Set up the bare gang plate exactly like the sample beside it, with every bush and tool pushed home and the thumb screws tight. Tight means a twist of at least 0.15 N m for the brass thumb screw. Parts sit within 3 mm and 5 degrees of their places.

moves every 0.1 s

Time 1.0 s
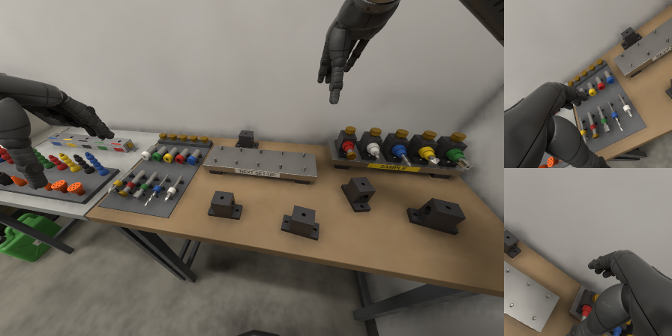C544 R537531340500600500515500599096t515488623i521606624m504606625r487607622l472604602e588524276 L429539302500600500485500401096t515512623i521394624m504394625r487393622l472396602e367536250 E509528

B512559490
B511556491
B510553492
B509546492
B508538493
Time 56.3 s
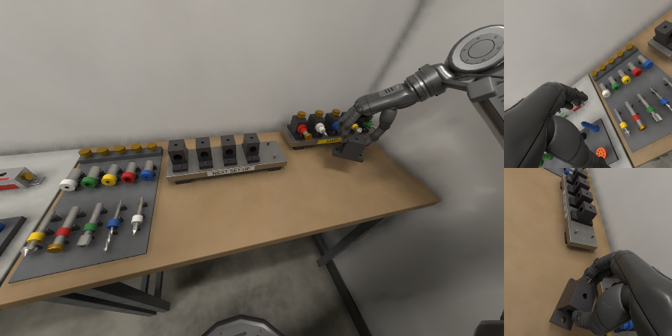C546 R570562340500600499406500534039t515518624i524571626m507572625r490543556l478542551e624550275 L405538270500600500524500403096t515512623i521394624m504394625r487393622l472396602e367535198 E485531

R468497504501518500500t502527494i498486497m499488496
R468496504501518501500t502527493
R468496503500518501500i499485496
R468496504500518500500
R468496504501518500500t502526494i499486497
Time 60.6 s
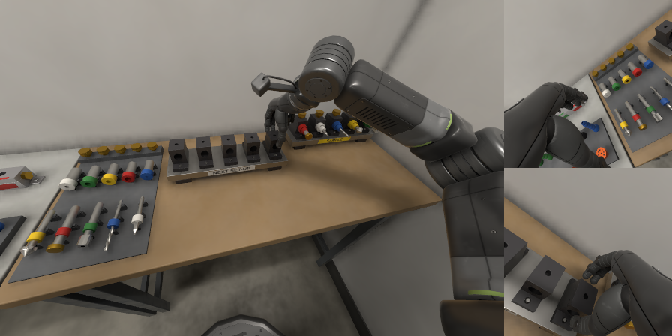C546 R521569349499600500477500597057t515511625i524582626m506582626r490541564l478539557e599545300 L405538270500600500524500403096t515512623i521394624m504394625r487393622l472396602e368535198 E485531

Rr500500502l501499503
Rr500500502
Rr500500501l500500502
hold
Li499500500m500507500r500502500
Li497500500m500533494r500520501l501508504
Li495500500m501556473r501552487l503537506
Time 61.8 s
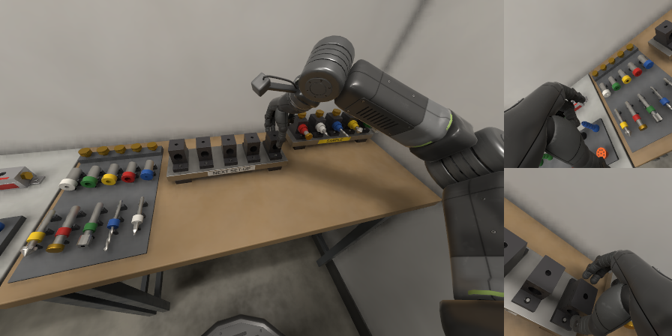C546 R521569349499600500477500597057t514511625i524582626m506582626r490540566l478539560e599545300 L405538270500600500524500403071t515512623i515395624m506457578r490460569l479461561e368535198 E485531

Lm500500496r500500498l500500498
Lr500499497l500500498
Ll500500498
Lr500500498
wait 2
R502489499 L504502504500504501500t500495502i500510502
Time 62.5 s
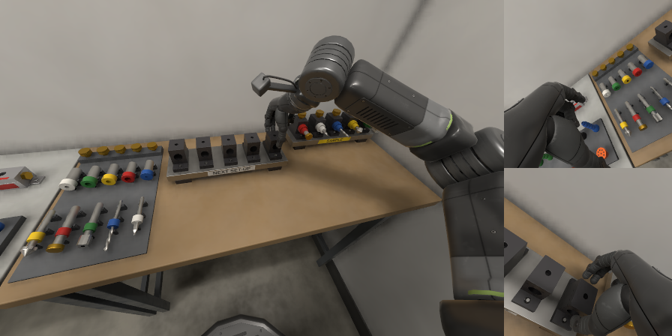C546 R521569349499600500477500597057t514511625i524582626m506582626r490540566l478539560e599545300 L405538270500600500524500403072t515512623i515395624m506457575r490460566l479461560e368535198 E485531

R506479497t501502500i500498500m500497500 L508505509500509502500t500490502i500516502
R519476491501498501500t501504500i500496500m500495500 L511508514499513502500t500489501i500516501e499501511
R532480486500496502500i500496500m500495500 L513510517499516503500t500488500i500512500
R536487486500490503500t500504500i500495500m500494500 L515511519499518503500t500490500i500511500
R531494487499485503500t500504500i500495500 L515510520499518503500t500489500i500512500
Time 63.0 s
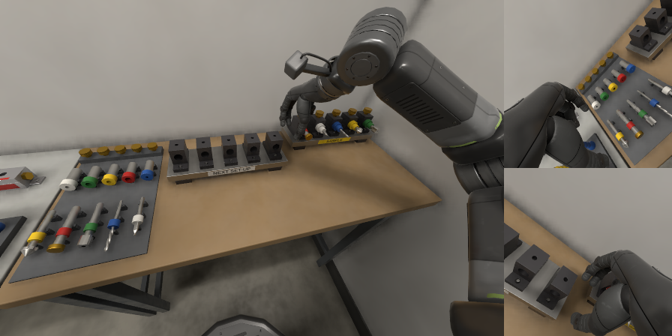C546 R532560344497600500469499595048t515514625i524578626m506577626r490540566l478539560e608544293 L410544278495600498499498400046t515497624i515415626m506457575r490460566l479461560e368535204 E485531

R526498489499483504500t500504500 L514511520498518503500t500488500i500512500
R523499491500482504500t500503499i499497499m500498499 L514512520498518503500t500490500i500510500
R522499491500482505500t500510499i499495499m500496499r500500498l501501498 L514512520498518503500t500490500i500505500
R522499490500482505500t500501500i500500499m500501500r501500500l501500500 L514511519498518503500t500491500i500503500
R522499490501483505500i500501500r501500500 L514511519498518503500t500497500i500506499
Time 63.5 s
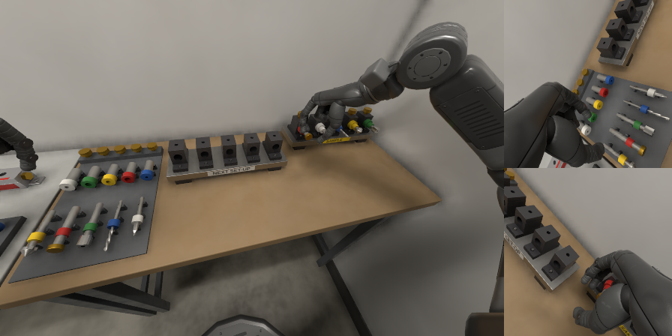C546 R544560339489599498440496580034t515523624i523572625m506572625r490540565l479539559e621549281 L417550290489599497466493406024t515482625i515428626m506457574r490460566l479461560e369533214 E485531

R522499491501483505500r500500501l500500501 L514512519498518503500t501484497i502520495m500500497r500500498l500499498e505495521
R522499491501482504500m500501500 L514511520497518503500t500497500i499500500m500499500r500500499l500499500e506493522
R522499491501482504500 L513511520497518502500t500489498i500506499m500500499l500500499
R522498490502483505500 L513512519497517502500t499505501i498489502m500500502r500500501l500501501
R521500490502483505500 L513512519496517503500
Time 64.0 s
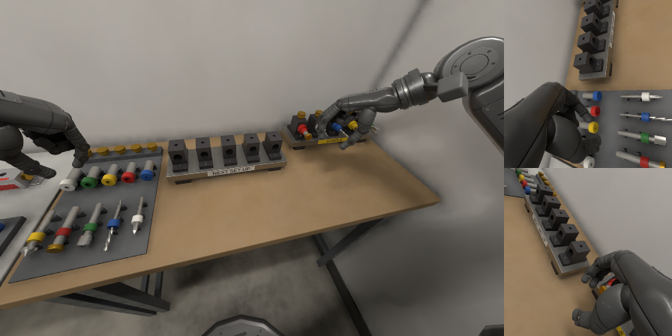C546 R555560334482598496418487556040t515519625i523574625m506575625r490540566l479539560e627551271 L425557301482598496437485424010t515471623i515436624m506456573r490460565l479461559e372531227 E485531

R521499490502482505500 L513511519496518503500
R522500491503482505500 L514511519496518502500
R521504491503483505500 L513511519496517502500i500499500
R519508491503484505500 L513511519495517502500
R513515493502489503500 L513512519495518503500
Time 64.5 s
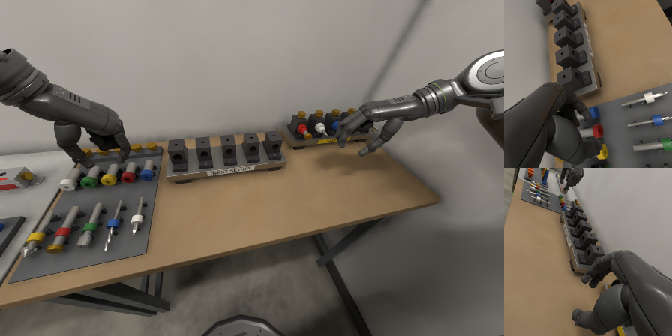C546 R566562330474596494407476527040t515519625i523574625m506575625r490540566l479539560e630552265 L432564312476597494417476450019t515477624i515430625m506457575r490460566l478461559e379531244 E485531

R506519496501495501500 L513513520495518503500
R501513498 L513516519495516502500e521502529
L512519517496514501500
L507521511497509501500
L503521505499504501500
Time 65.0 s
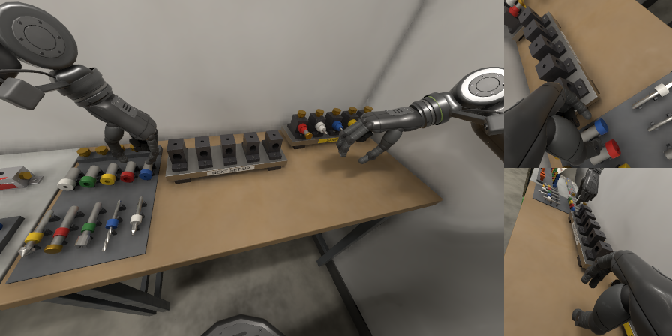C547 R568567328473596493406475522040t515519625i523574625m506575625r490540566l479539560e631553262 L438573321470595492408469477019t515477624i515430625m506457575r490460566l478461560e389533258 E485531

L501513501
hold
hold
hold
hold
hold
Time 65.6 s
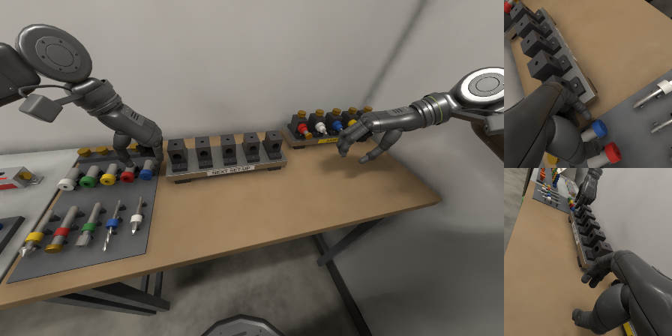C547 R568567328473596493406475522040t515519625i523574625m506575625r490540566l479539560e631553262 L439577322470595493408469477019t515477624i515430625m506457575r490460566l478461560e389535259 E485531

R498499499 L498498498
hold
hold
hold
L499507499
L499516500
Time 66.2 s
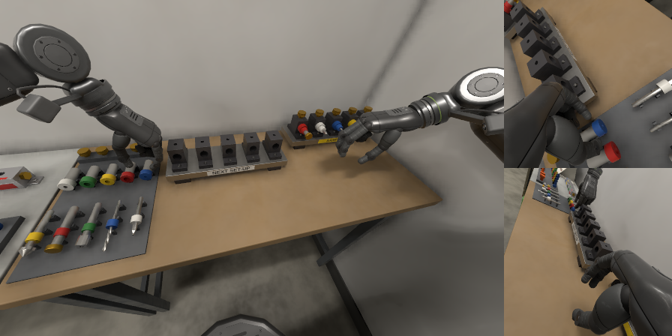C547 R568567329473596493406475522040t515519625i523574625m506575625r490540566l479539560e631553262 L438577322470595493408469477019t515477624i515430625m506457575r490460566l478461560e389536258 E485531

L498519500499500500500
L499517499
L500509498
L500503498
L499499499
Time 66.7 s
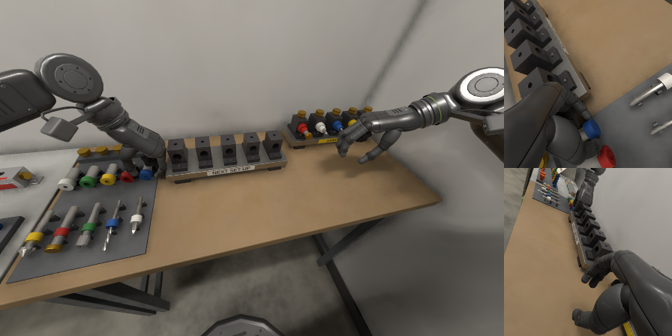C547 R568567328473596493406475522040t515519625i523574625m506575625r490540566l479539560e631553262 L438585322470595492408469478019t515477624i515430625m506457575r490460566l478461560e388539259 E485531

Lt500497500i500502500
Lt500491500i500507500
Lt500493500
Lt501493499i501506499m500500499r500500499l501499499
Lt501487496i502512496m500500497r500500497l501499498
Lt502479493i503520493l501500497
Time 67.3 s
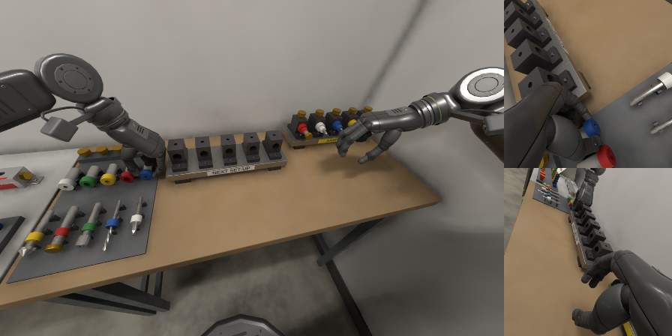C547 R568567329473596493406475522040t515519625i523574625m506575625r490540566l479539560e631553262 L438585322470595492408469478011t515471624i515434625m506457573r490460565l479461559e388539259 E485531

Lt502479493i503520493m500500497r500500497l501500497
Lt502479493i503521493m500500497r500500497
Lt502479493m500500497r500500497l500500498
Lm500500497r500500497l500500498
Lm500500497r500500497l500500498
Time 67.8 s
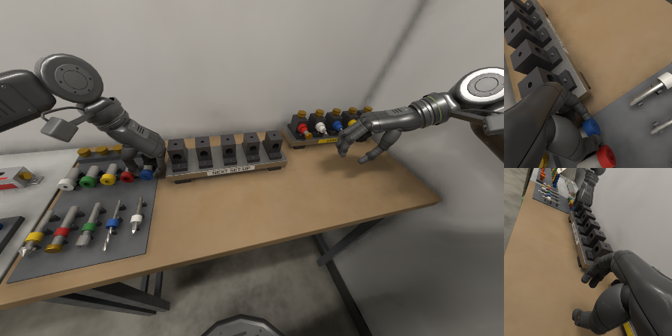C547 R568567328473596493406475522040t515519625i523574625m506575625r490540566l479539560e631553262 L438585322470595492408469478010t515470624i515435625m506456569r490460560l479461555e388539259 E485531

L500497499
L500490499m500500497r500499498l500499498e502493500
L500483498e502490499
L505478491m500500497r500499498l500499498e501490498
L511476483e499489495
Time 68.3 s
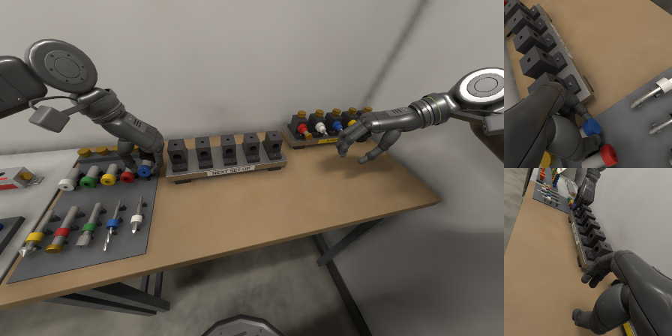C546 R568567329473596493406475522040t515519625i523574625m506575625r490540566l479539560e631553262 L439579320470595492408469478010t515470624i515435625m506456565r490459558l479460552e389536258 E485531

L520479474501500499500e497489493
L528485469m500499499r499499499l500499499e497490493
L536491474502500497500
L543493485504501495500
L546497497506501493500r500498500
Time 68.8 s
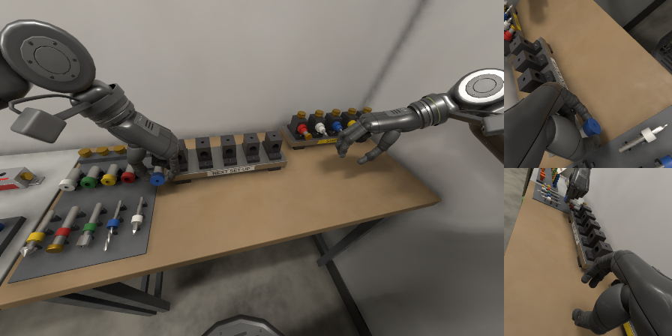C546 R568567329473596493406475522040t515519625i523574625m506575625r490540566l479539560e631553263 L456572309474596496406473477010t515470624i515435625m507455563r490458556l478459551e389532257 E485531

L547499505507501492500e515501516
L546499509507502491500e516501516
L546499510507502491500e518502517
L545499509508502491500e519504517
L542500510508502492500e519504516
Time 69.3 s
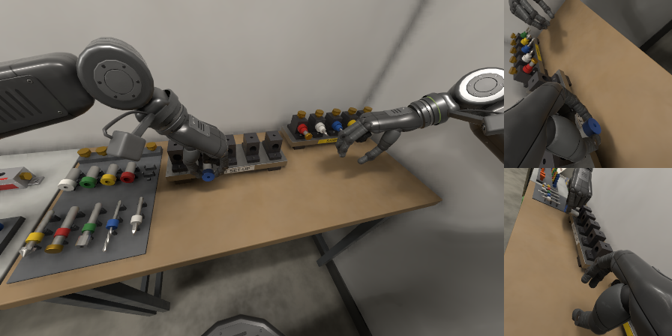C546 R568567329473596493406475522040t515519625i523574625m506575625r490540566l479539560e631553262 L482573314489599509403491478010t515470624i515435625m507455563r490457556l478458551e398532266 E485531

L532500511506501494500
L522500513504500495500
L511499515503500496500
L502498514
L498498508
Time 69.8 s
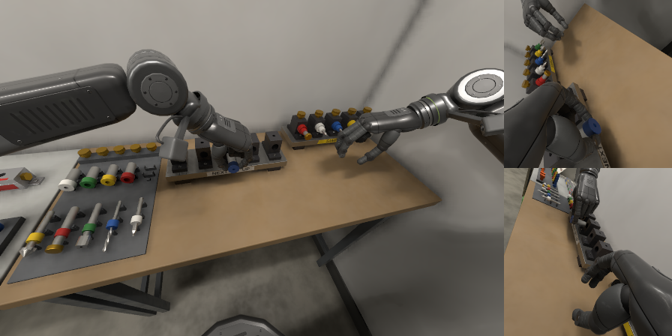C546 R568567329473596493406475522040t515519625i523574625m506575625r490540566l479539560e631553262 L493573321496599516402500479010t515470624i515435625m507455563r490457556l478458551e405535271 E485531

hold
hold
hold
L499499500
L498499502
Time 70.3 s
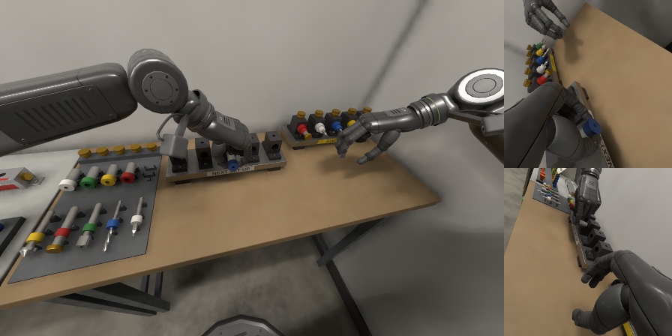C546 R568567329473596493406475522040t515519625i523574625m506575625r490540566l479539560e631553262 L493573323496599516402500479010t515470624i515435625m507455563r490457556l478458551e405535271 E485531

L497499503
L497499502
L498499502500500500500
L498498502
L499498501
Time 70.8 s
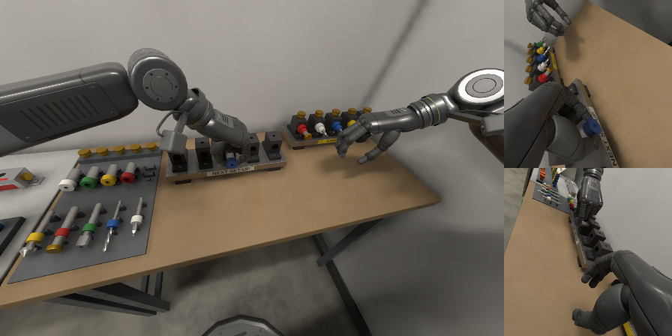C546 R568567329473596493406475522040t515519625i523574625m506575625r490540566l479539560e631553262 L492573325496599516402500478010t515470624i515435625m507455563r490457556l478458551e405536272 E485531

hold
hold
L498499506
L496499513
L495499516
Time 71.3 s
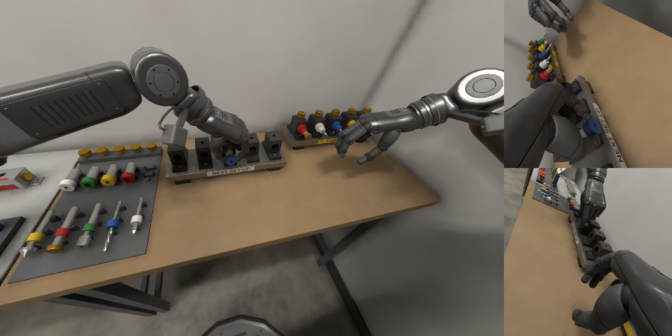C546 R568567329473596493406475522040t515519625i523574625m506575625r490540566l479539560e631553262 L491574329496599516402500479010t515470624i515435625m507455563r490457556l478458551e406537273 E485531

L495498516e508500505
L496498512
L497498508t501484495i503516495
Lt500495499i501506499
Lt499500500i500499500
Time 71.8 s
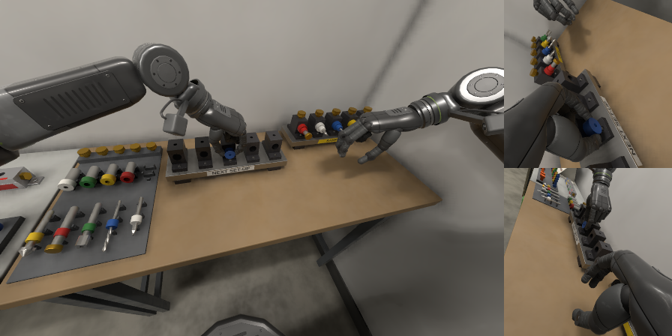C546 R568567329473596493406475522040t515519625i523574625m506575625r490540566l479539560e631553262 L490573333496599516402500479012t516471624i515434625m507455563r490457556l478458551e409537274 E485531

L499499500t499501500
Lt499502500i500498500
Lt499502500i500498500
Lt499506500i500495500m500500502r500501501l500501501
Lt498506500i500495500m500501506r500500503
Lt498507500r500502506l500501504
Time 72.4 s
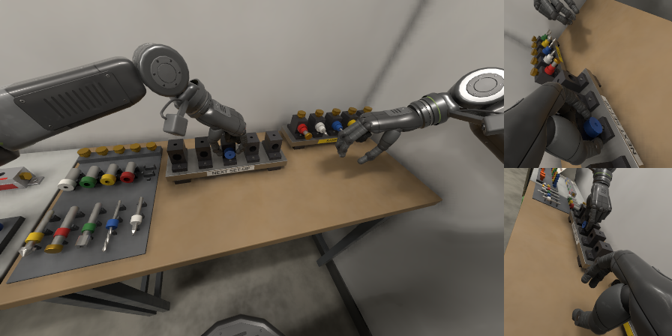C546 R568567329473596493406475522040t515519625i523574625m506575625r490540566l479539560e631553262 L490573334496599516402500478021t515478624i515428625m507456567r490457558l478459552e409537274 E485531

Lt499503500i500499500m500500506r500501503l501501504
Lt500501500i500501500m500500506r500503504l501501506
Lt500499500r500501505
Ll500501504
Lt500499500r500500502l500500502
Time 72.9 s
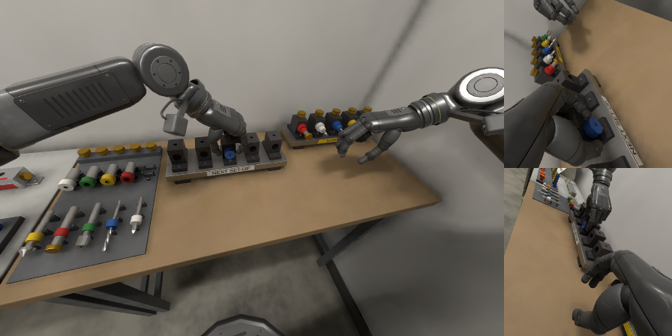C546 R568567329473596493406475522040t515519625i523574625m506575625r490540566l479539560e631553262 L490573334496599516402500478022t515479624i515428625m507456573r490460566l478461559e409537274 E485531

Lm500500501r500500501
L499497499
L499489496
L498479494t500498500i500501500
L488473492t500495499i500504499
L475473491499500501500t500499500i500501500
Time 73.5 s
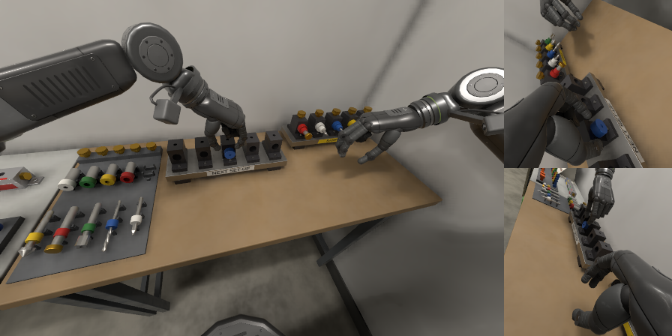C547 R568567328473596493406475522040t515519625i523574625m506575625r490540566l479539560e631553262 L488566332496599516402500478019t515477624i515429625m507457574r490460566l478461559e407534273 E485531

L462480490497499503500t500495499i500504499e484489487
L454491490495499505500t500502501i500499501e482493486
L451496489494499507500t500501500e482497486
L451499489494499507500e483497486
L451498489494499507500
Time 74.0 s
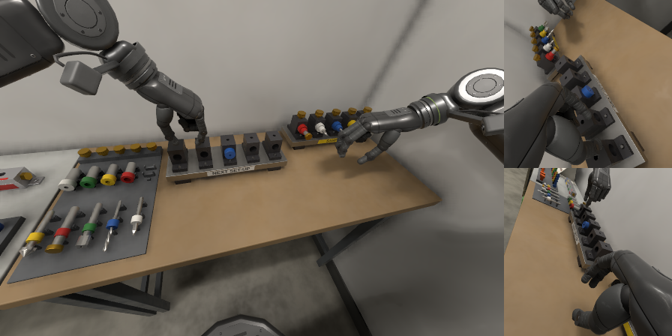C546 R568567329473596493406475522040t515519625i523574625m506575625r490540566l479539560e631553262 L464561327487599508403489477019t515477624i515429626m507457574r490460566l478461559e397531264 E485531

L450499489494499507500
L451499489494499507500
L452500490494499508500e489498488
L454505491494499507500e489500488
L459512491495499506500e489505490
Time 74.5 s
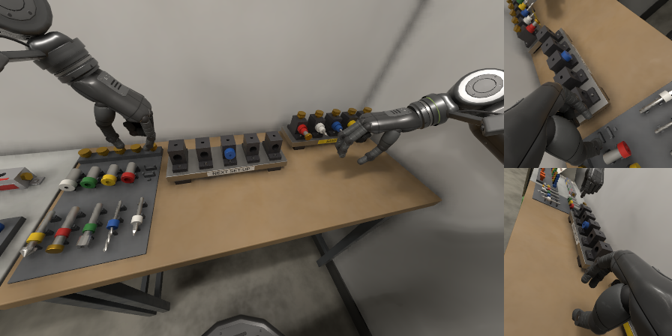C546 R568567329473596493406475522040t515519625i523574625m506575625r490540566l479539560e631553263 L437562321474597497406474478019t515477624i515429626m507457574r490460566l478461559e389531257 E485531

L470523493496499505500e490509492
L482529495e491512494
L492528497e493512496
L496522498
L499512499
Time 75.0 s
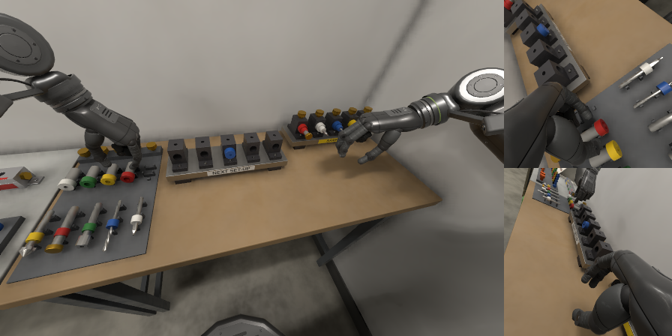C547 R568567329473596493406475522040t515519625i523574625m506575625r490540566l479539560e631553262 L428575319470595493407469478019t515477624i515429626m507457574r490460566l478461559e384536253 E485531

hold
hold
hold
L499508499
L499516499500499501500
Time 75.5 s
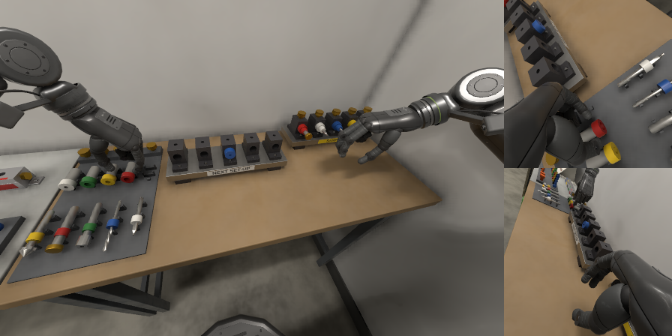C546 R568567329473596493406475522040t515519625i523574625m506575625r490540566l479539560e631553262 L428579319470595493408469478019t515477624i515429626m507457574r490460566l478461559e384538253 E485531

L499519499
L499517499500500500500
L499510498
L499502499
hold
L500499499t500498500i499504499
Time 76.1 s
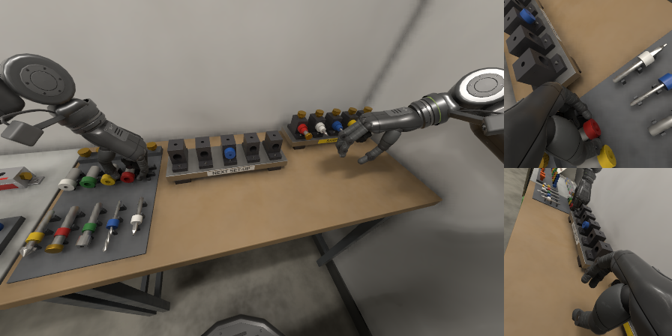C546 R568567329473596493406475522040t515519625i523574625m506575625r490540566l479539560e631553262 L428585319469595493408469477019t515477624i515429626m507457574r490460566l478461559e383541253 E485531

Lt500492500i500509500
Lt500496500i500505500
Lt501494499i501506499m500500499r500500499
Lt501488497i502512496m500500497r500500497l500500497
Lt502480493i503520492l501500497
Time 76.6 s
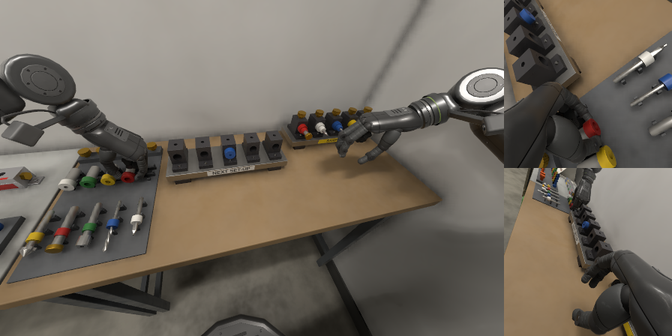C546 R568567329473596493406475522040t515519625i523574625m506575625r490540566l479539560e631553262 L428585319469595493408469477011t515472624i515435625m507456572r490460564l478461558e383541253 E485531

Lm500500497r500500497
Lt502478493i503521493m500500497r500500497l501499498
Lm500500497l501499498
Lm500500497r500500497l500500498
Lm500500497r500500497l500500498
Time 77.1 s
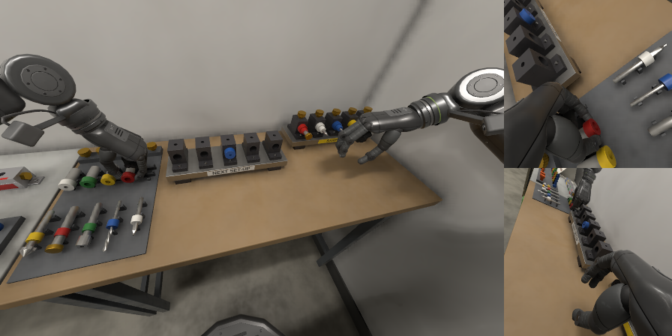C546 R568567329473596493406475522040t515519625i523574625m506575625r490540566l479539560e631553262 L428585319469595493408469477010t515471624i515436625m507456568r490460560l479460554e383541253 E485531

L499497499
L499490499m500500497r500499497l500499498
L501481498
L510477492i504521492m500500497l500499498
L521477484e503487500
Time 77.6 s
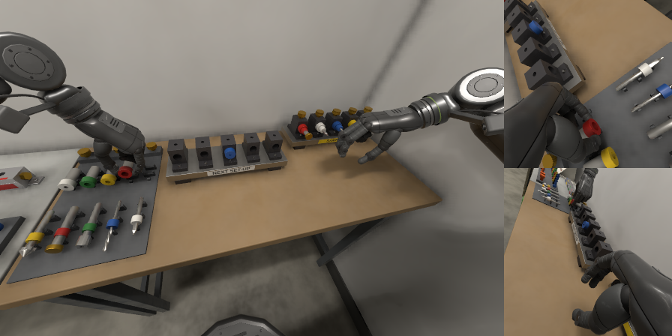C546 R568567329473596493406475522040t515519625i523574625m506575625r490540566l479539560e631553262 L431578317469595493408469477010t515471624i515436625m507456564r490459557l478459552e384538253 E485531

L532482477m500499498r499499499l500499499e502487498
L539487474501500498500e502490499
L542491478504501494500
L541494484508502490500r500498499
L534498493510502488500
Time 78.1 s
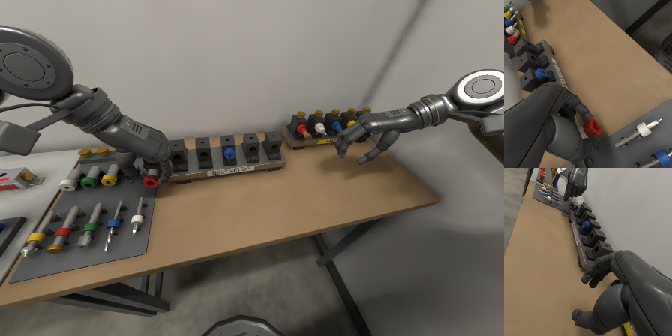C546 R568568329473596493406475522040t515519625i523574625m506575625r490540566l479539560e631553263 L453573307479598501405479477011t515471624i516436625m507455563r490457556l478458551e384535253 E485531

L526500501511502487500
L519500506510502487500
L515499509509502489500
L507499513506502494500e501505503
L500499514e503501505
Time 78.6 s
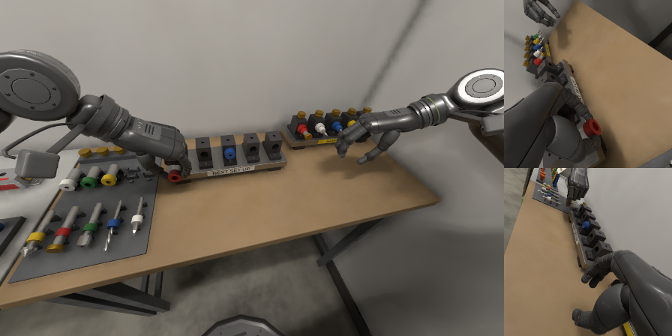C546 R568567329473596493406475522040t515519625i523574625m506575625r490540566l479539560e631553263 L462573313496599516402499479011t515472624i516436625m507455563r490457556l478458551e383540252 E485531

L498499509501500499500e503501504
L499499502
hold
Lt503479493
hold
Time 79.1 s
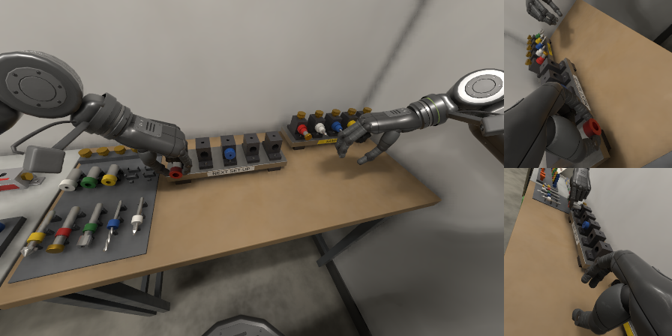C546 R568567329473596493406475522040t515519625i523574625m506575625r490540566l479539560e631553263 L461573315496599516402500479011t515472624i516436625m507455563r490457556l478458551e383541253 E485531

L499499501498498499500
L499499502495496499500
L499499502495496499500
L498499502497497499500
L498499502
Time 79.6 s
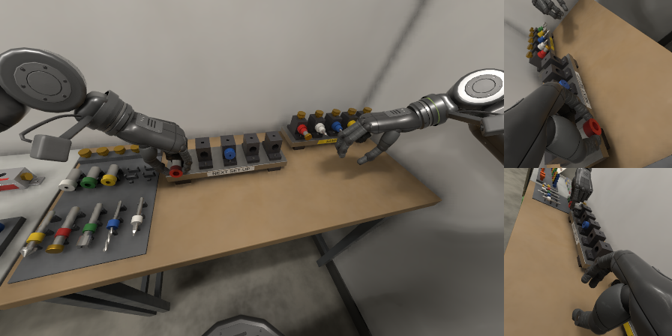C546 R568568329473596493406475522040t515519625i523574625m506575625r490540566l479539560e631553263 L461574316497599510404500473011t515472624i516436625m507455563r490457556l478458551e384541254 E485531

L498499503t504478493
L499499502500500500500
hold
hold
hold
L497498506
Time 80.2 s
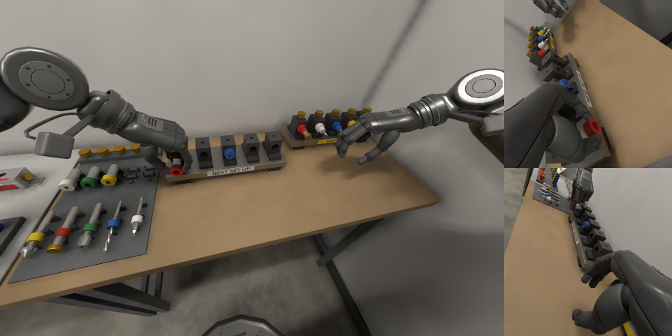C546 R568567329473596493406475522040t515519625i523574625m506575625r490540566l479539560e631553263 L461574317497599510404500474011t516471624i516436625m507455563r490457556l478458551e385541255 E485531

L495498513
L495499517
L495499517
L496498513
L497499508t502484495i501516495
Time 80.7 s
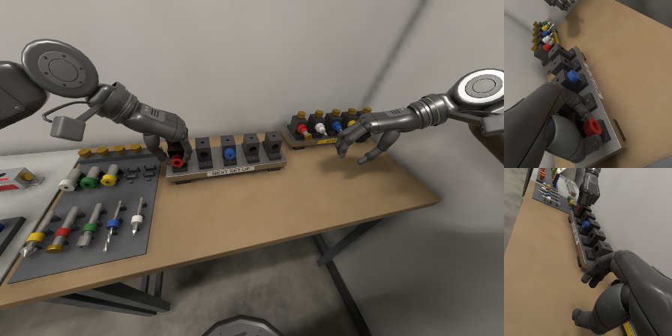C546 R568568329473596493406475522040t515519625i523574625m506575625r490540566l479539560e631553262 L459574325497600509404500474011t516471624i516436625m507455563r490457556l478458551e388542259 E485531

L498499503t501494499i500505499
Lt499500500i500499500
Lt500501500i501499500
Lt500502500i501498500
Li500498500
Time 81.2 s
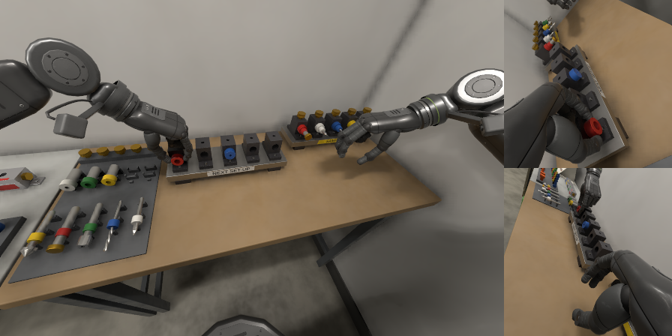C546 R568568329473596493406475522040t515519625i523574625m506575625r490540566l479539560e631553263 L458574326497599510404500474014t517474624i517434625m507455563r490457556l478458551e388542260 E485531

Lt499505500i500495500m500500502r500501501l500501501
Li499494500m500501506r500501502l500500503
Lt498505500i498494500m500502507r500502506l501502505
Lt499501500i498498500m499501507r500501504l500501503
Lm499500506r500501507l501502505
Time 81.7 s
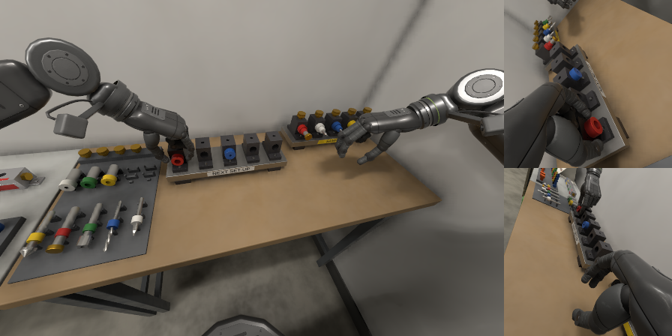C546 R568568329473596493406475522040t515519625i523574625m506575625r490540566l479539560e631553263 L458574327497599510404500473022t515479624i515427625m507457570r490459560l478460555e388542259 E485531

Li500501500r500501505
Ll501501503
Lr500500502l500500502
Lm500500501r500500501
L499497498
L499489496e501493500
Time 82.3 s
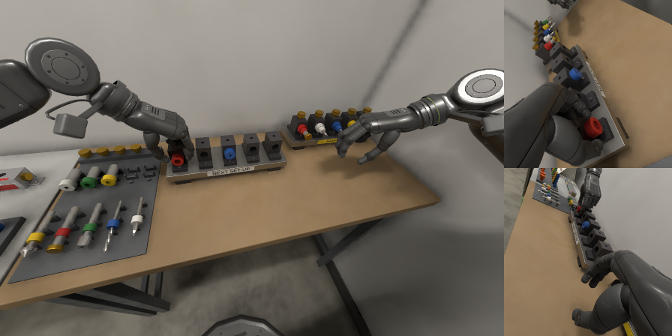C546 R568567329473596493406475522040t515519625i523574625m506575625r490540566l479539560e631553263 L458573326497599510404500473021t515478624i515427625m506457574r490460566l478461560e388542259 E485531

L498479494e501488499
L488473492499500501500t500495499i500505499e499487496
L475473492499500502500t500499500i500502500e495488491
L463481491497500505500t500494499i500506499m500500499r500500499l501500499e493491489
L455490490494501509500t500502500i500499500m500499500r500500501l501500500e494493490
